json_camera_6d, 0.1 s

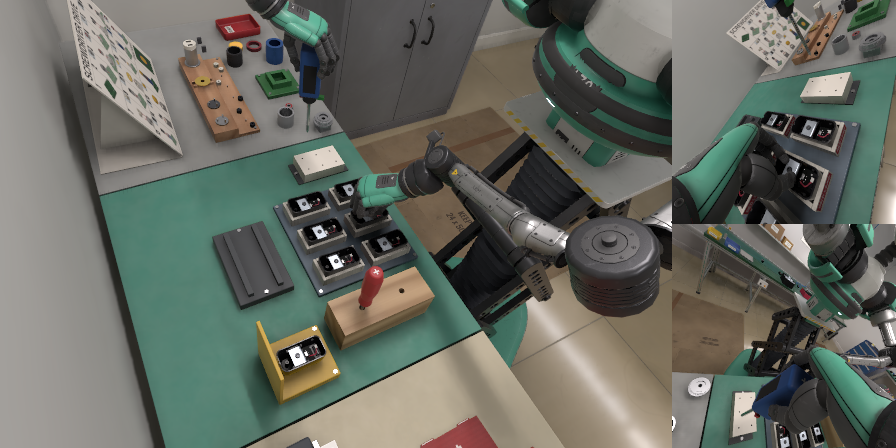R -47 -314 897, 3 59 81, 100 3 -6, 36, tips 15 20 124, 21 71 125, 3 71 125, -13 67 122, -28 67 109. L 66 -27 965, -16 58 80, 97 25 2, 5, tips 15 -32 124, 16 -61 125, 6 -44 75, -10 -40 66, -22 -39 60. Base. Camera 1584, 11 -59 -80
{"right": {"position": [-0.047, -0.314, 0.897], "rotation": [0.059, -0.805, 0.590, 0.998, 0.030, -0.058], "gripper": 0.036, "thumb": [0.015, 0.020, 0.124], "index": [0.021, 0.071, 0.125], "middle": [0.003, 0.071, 0.125], "ring": [-0.013, 0.067, 0.122], "little": [-0.028, 0.067, 0.109]}, "left": {"position": [0.066, -0.027, 0.965], "rotation": [0.185, -0.779, 0.599, 0.969, 0.246, 0.021], "gripper": 0.005, "thumb": [0.015, -0.032, 0.124], "index": [0.016, -0.061, 0.125], "middle": [0.006, -0.044, 0.075], "ring": [-0.010, -0.040, 0.066], "little": [-0.022, -0.039, 0.060]}, "base": [0.000, 0.000, 0.000]}

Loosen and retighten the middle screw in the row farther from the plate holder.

{"right": {"position": [-0.047, -0.315, 0.896], "rotation": [0.059, -0.805, 0.590, 0.998, 0.031, -0.057], "gripper": 0.020, "thumb": [0.019, 0.063, 0.107], "index": [0.021, 0.047, 0.118], "middle": [0.004, 0.059, 0.121], "ring": [-0.012, 0.061, 0.120], "little": [-0.027, 0.067, 0.109]}, "left": {"position": [0.067, -0.027, 0.964], "rotation": [0.185, -0.780, 0.598, 0.969, 0.246, 0.021], "gripper": 0.000, "thumb": [0.016, -0.045, 0.121], "index": [0.017, -0.051, 0.122], "middle": [0.006, -0.044, 0.072], "ring": [-0.010, -0.040, 0.063], "little": [-0.022, -0.039, 0.057]}, "base": [0.000, 0.000, 0.000]}
